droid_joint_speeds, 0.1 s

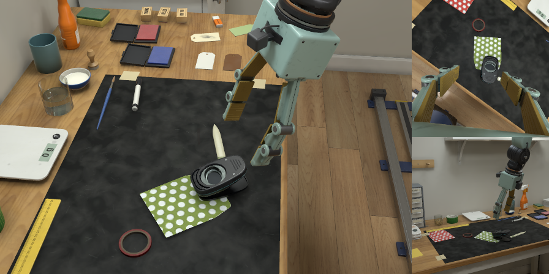R joints 1 35 127 79 5 71, 732 17 192, 30 8 -95, 48 -87 8, 112. Torso joints 160. Camera 716 692 779, 10 -74 -66, -99 -12 -1

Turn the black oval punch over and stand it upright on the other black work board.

[0.21, 0.11, 0.01, 1.14, 0.33, -1.26, 0.37, 0.000]
